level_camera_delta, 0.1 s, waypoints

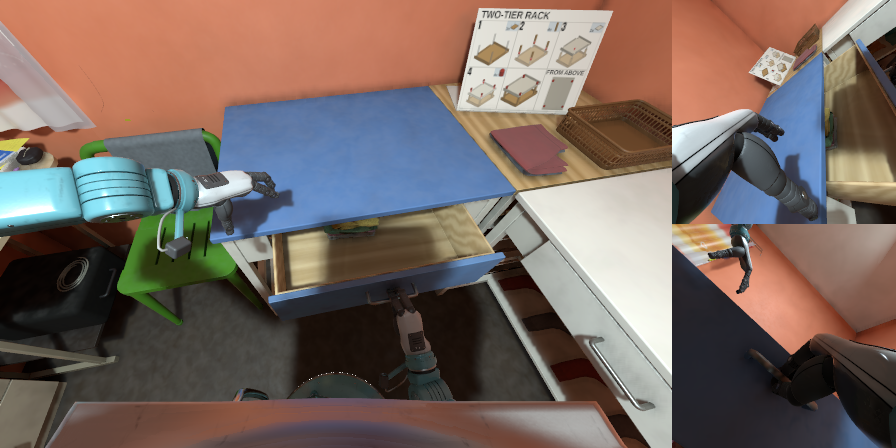R 140 592 205, -18 34 92, -7 -94 33, 0, tips 15 42 123, 21 47 124, 5 46 122. L -172 392 308, 8 97 21, -69 21 -69, 96, tips 15 12 123, 22 -105 124, 4 -106 126. Base. Head 0 55. Camera 1289, 0 82 57, 100 0 0

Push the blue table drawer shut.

R492498539499499500500t505529484i497481489m500495497 L500500499500500500499t500500500i500499500m500499500 B500500500 E501498
